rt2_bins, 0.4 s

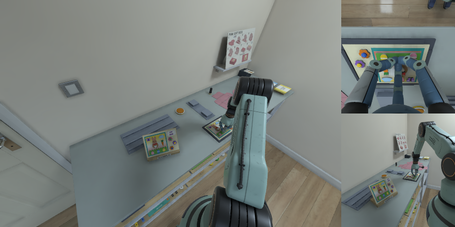R 317 -498 38, -1 0 -100, 50 87 -1, 0, tips 0 -7 146, 6 3 146, -5 3 146. Base. Camera 38 164 769, 60 -41 -68, -56 -83 0

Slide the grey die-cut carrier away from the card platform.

0 159 160 143 129 127 149 197 128 110 133 146 139 135 108 139 135 128 128 128
